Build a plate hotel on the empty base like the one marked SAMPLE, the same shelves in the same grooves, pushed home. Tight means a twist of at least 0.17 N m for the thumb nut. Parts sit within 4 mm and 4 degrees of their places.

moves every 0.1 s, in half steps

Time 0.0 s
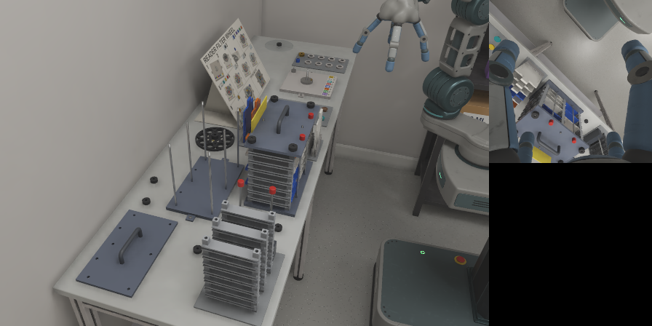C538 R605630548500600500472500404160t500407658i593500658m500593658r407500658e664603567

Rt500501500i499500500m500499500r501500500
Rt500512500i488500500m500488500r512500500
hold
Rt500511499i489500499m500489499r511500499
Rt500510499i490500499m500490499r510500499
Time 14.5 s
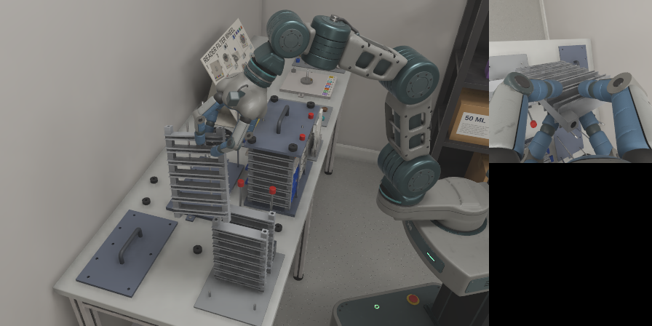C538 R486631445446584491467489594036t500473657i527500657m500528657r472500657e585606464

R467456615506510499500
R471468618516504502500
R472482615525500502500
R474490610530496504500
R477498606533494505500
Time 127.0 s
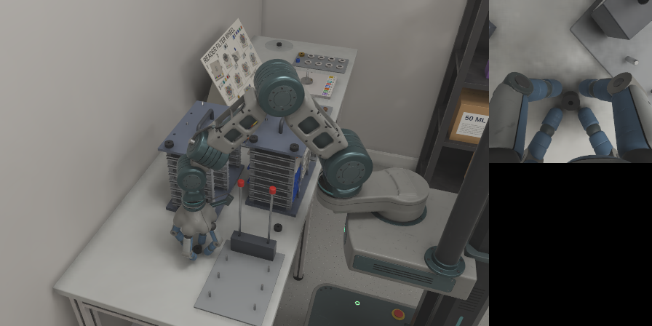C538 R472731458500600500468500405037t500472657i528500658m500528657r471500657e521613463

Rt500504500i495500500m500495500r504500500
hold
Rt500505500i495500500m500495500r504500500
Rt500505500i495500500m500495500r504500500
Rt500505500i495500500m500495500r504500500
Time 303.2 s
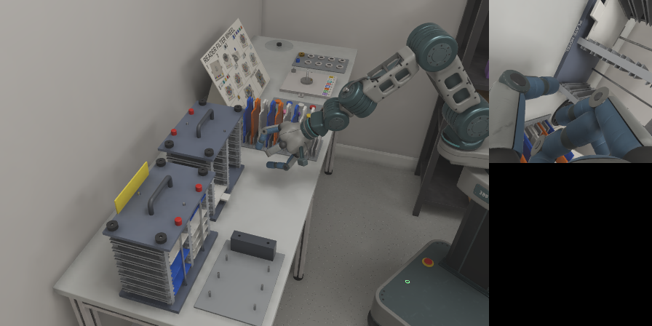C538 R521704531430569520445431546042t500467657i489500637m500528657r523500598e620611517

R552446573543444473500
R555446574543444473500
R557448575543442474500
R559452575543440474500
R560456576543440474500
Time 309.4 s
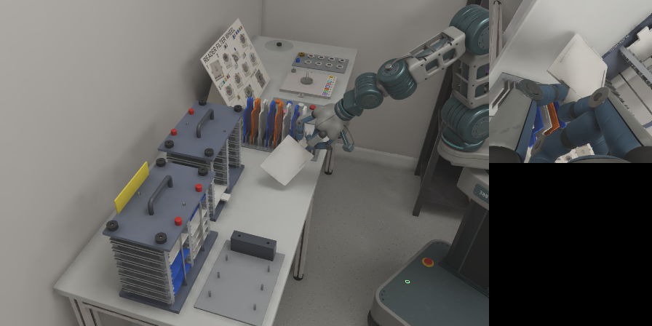C538 R550692525450580532427441533022t500482659i491500642m500523656r523500599e641601511

R481526441477554543500
R481530443477550543500
R481532443475544544500
R482536444472540545500
R483540446468534547500
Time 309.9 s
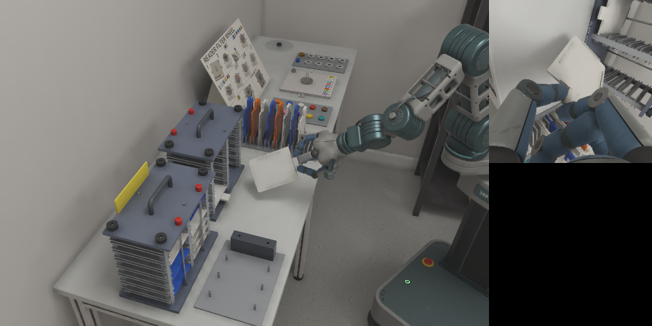C538 R544699511438567541471432568022t500482659i491500642m500523656r523500599e630606492

R483542446468528547500
R482546449465522546500
R480550450461516546500
R480550454458512544500
R479548457458510544500
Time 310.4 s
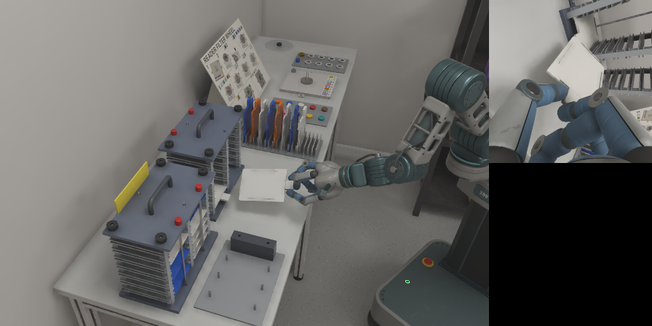C538 R538710497422550537513455588022t500482659i491500642m500523656r523500599e618619473

R474544461457510541500
R469540470456508539500
R461528486464506531500
R457516501476506519500
R471504508487504510500
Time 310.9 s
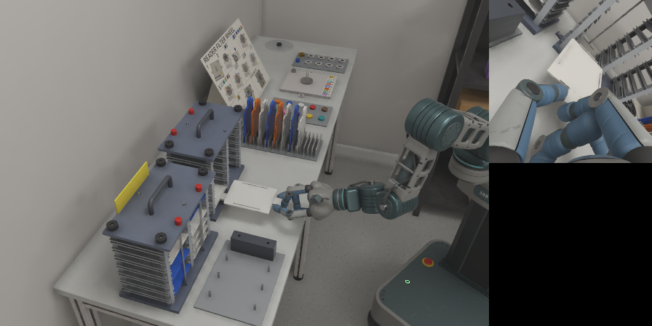C538 R528720489410533528529497596022t500482659i491500642m500523656r523500599e609637465

R490500507
hold
hold
hold
hold
R499500503499500498500
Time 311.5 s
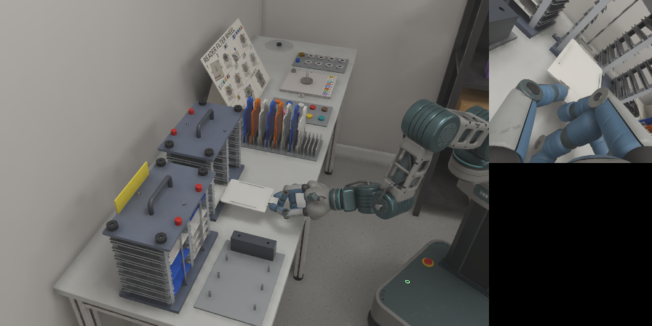C538 R527720490410532528530500595022t500482659i491500642m500523656r523500599e608638466

R497500503497502497500
R495500504497502497500
R495498502498500496500
R498500501498500496500
R501500502
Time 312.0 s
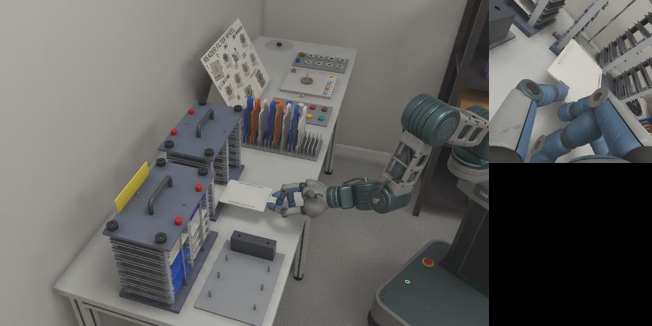C538 R526720491411535528531501595022t500482659i491500642m500523656r523500599e608635468

hold
hold
hold
R500498500
R496498502
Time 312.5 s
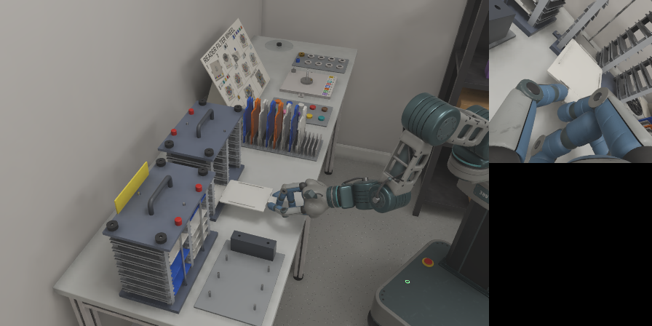C538 R526720491411536528531501595022t500482659i491500642m500523656r523500599e608635468

R488500503
R483500505501502502500
R482498508
R486498504
hold
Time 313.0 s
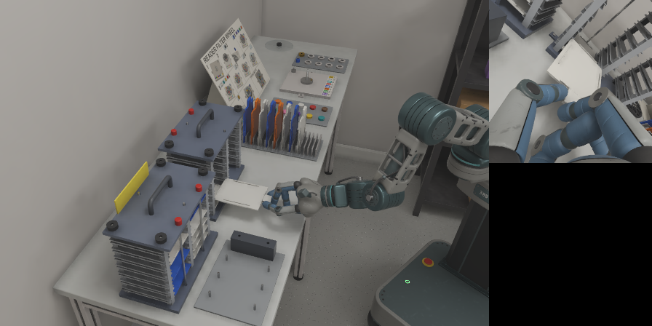C538 R522720492411535529532501595022t500482659i491500642m500523656r523500599e607636470

Ri504500504
R500498500i507500506
Ri510500508
Ri512500509
Ri513500510
R488500503i514500510
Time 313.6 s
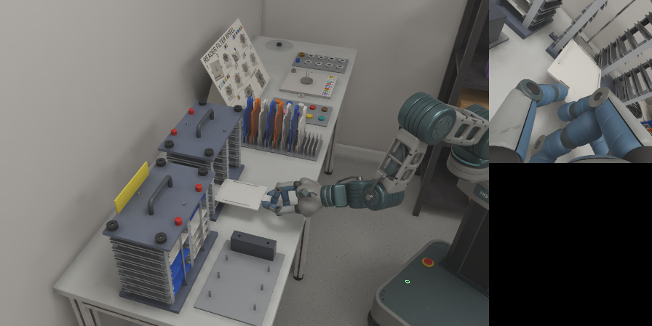C538 R522720492411535529531501595022t500482659i492500642m500523656r523500599e607636470

R467500510
R444500518
R425502524
R416502528500498500500
R414500529
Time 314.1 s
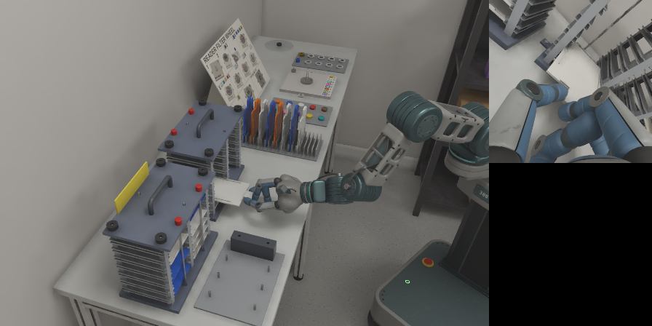C538 R509720496411535530532501595022t500482659i492500642m500523656r523500599e602640479

R425498524
R444498518
R460498513498498501500
R469498509
R479500507
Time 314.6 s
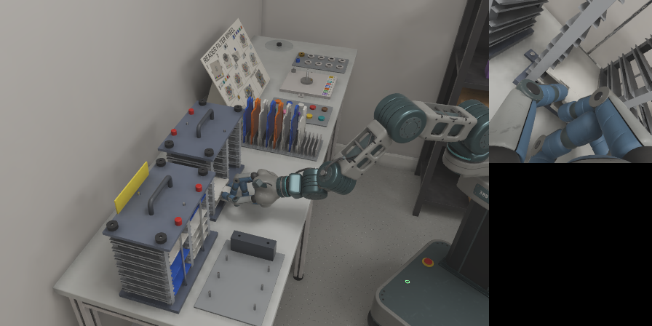C538 R492720502411535529531501595022t500482659i492500642m500523656r523500599e598646486

hold
hold
hold
Rt500498499i494500493m500503499
Rt500490498i492500491m500507499
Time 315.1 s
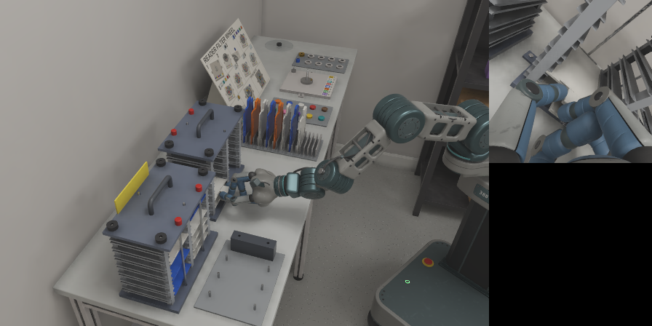C538 R491720503411535529531501595025t500480659i491500640m500524656r523500599e598647487

hold
Rt500491497m500507499
Rt500489500m500503501
Rt500494501m500500502
Rm500498502
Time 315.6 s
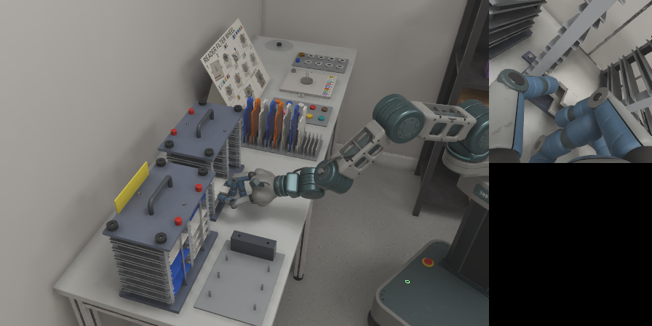C538 R491720503411535528531501595046t500466657i487500636m500531656r523500598e598647487

Rt500501501
hold
Rt500501500
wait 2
R524500494505498496500
R546496491511494491500e516466497
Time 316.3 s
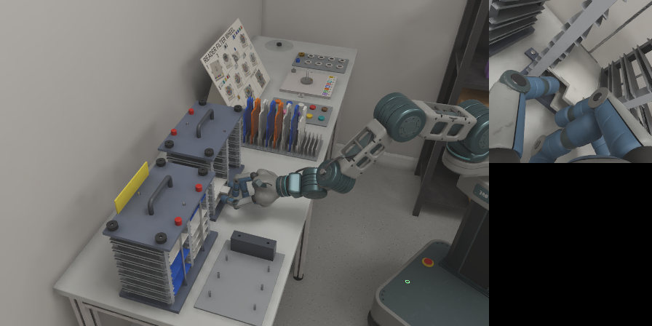C538 R494720502411536528530498596043t500467658i487500636m500529657r523500598e598645486

R548484501527486482500
R536474521543480468500
R529464535552474460500
R527458541553470457500
R525454548553466457500
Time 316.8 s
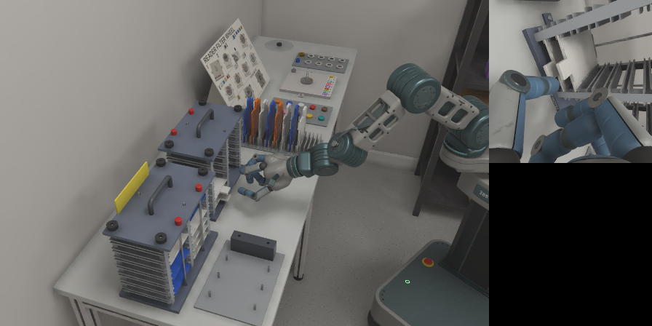C538 R504712509419552528501455589043t500467658i487500636m500529657r523500598e605630494

R526454550552464455500
R528452553551460456500
R531450561548458455500
R535448570546456456500
R540448576545454458500
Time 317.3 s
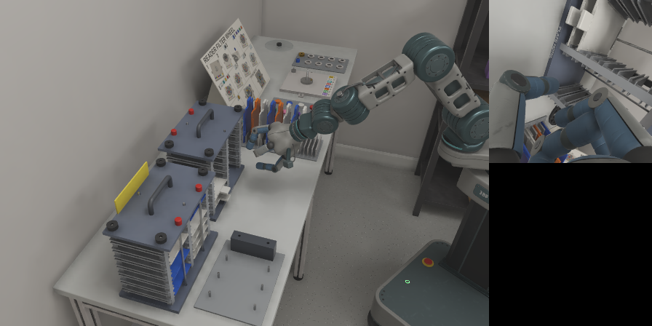C538 R513700524433570527450431553043t500467658i487500636m500529657r523500598e615616508

R546448585542450462500
R552448593539448463500
R558450601537446464500
R560454602536442467500
R561462600535438469500e554480573
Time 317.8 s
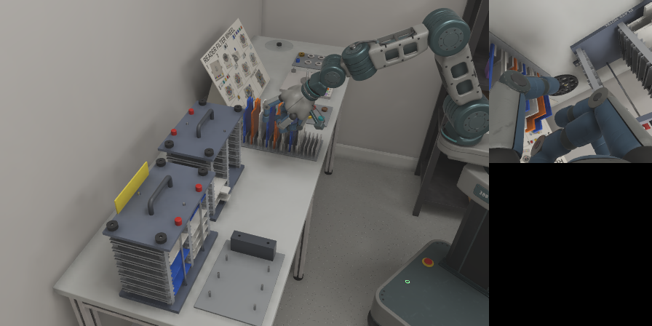C538 R529688549445580523417444495043t500467658i487500636m500529657r523500598e628607525

R563468595535436471500e552484569
R563476588534434474500
R564482581534430474500
R564490577535428476500
R562498571533428477500
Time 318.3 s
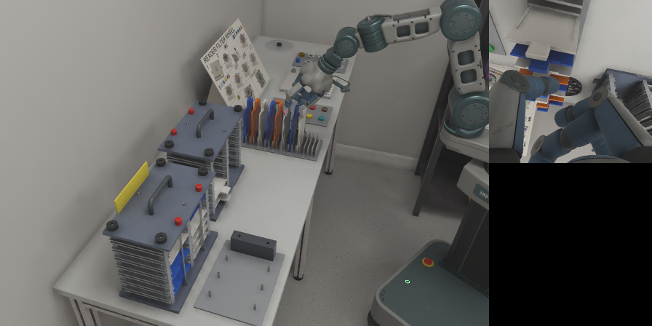C538 R544683568452586518428472437043t500467658i487500636m500529657r523500598e642603540

R556506563532430477500
R547516553531432480500
R531530536521450484500
R516540517513470490500
R504530505507486495500
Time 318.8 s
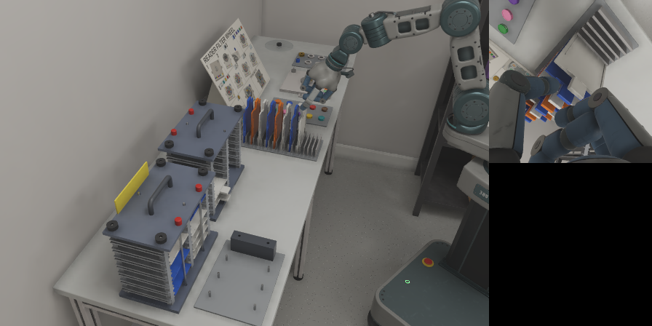C538 R555690580458590514468500405043t500467658i487500636m500529657r523500598e646604547

hold
R500500500500500500500
hold
hold
R500508500
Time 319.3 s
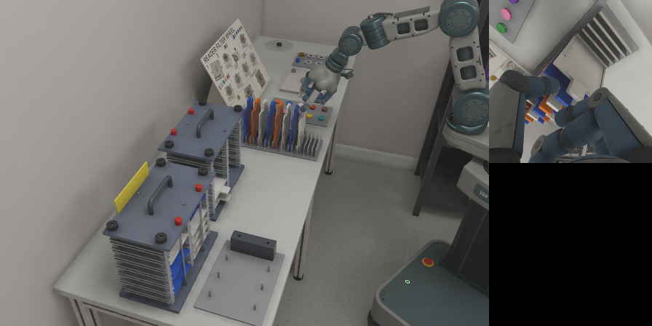C538 R555691580458590514469500405043t500467658i487500636m500529657r523500598e645604548

R501520502
R501524502499500498500
R500520500
R500512500
hold
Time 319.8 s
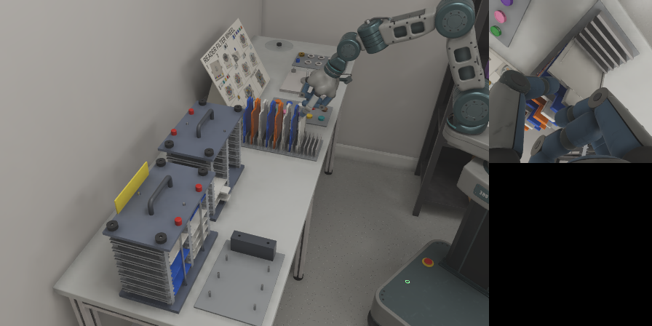C538 R555696580459590514469500405043t500467658i487500636m500529657r523500598e643605548

hold
hold
Rt500509503m500493501
Rt500514500m500486495
Rt500516498m500486495
Rt500520493m500485493
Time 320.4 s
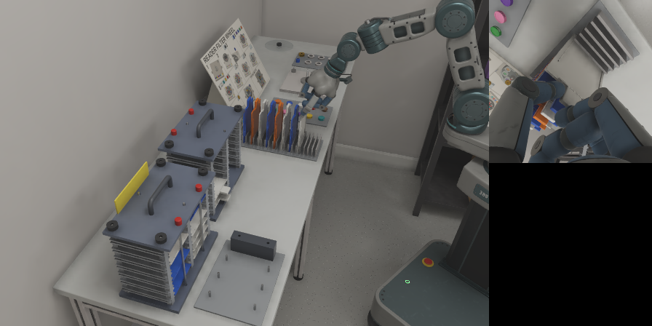C538 R555696580459590514469500405024t500478659i487500636m500521655r523500598e643605549

Rt500521492m500485492
Rt500522490
Rt500524488
Rt500523487
Rt500521488m500479490
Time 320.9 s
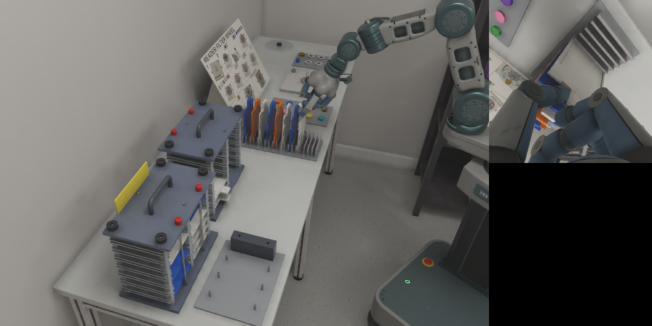C538 R555695580459590514469500405022t500485658i487500636m500526657r523500598e643605549

Rt500519489
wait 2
Ri505500507
hold
Ri505500506
Ri504500505
Ri505500506
Ri506500506
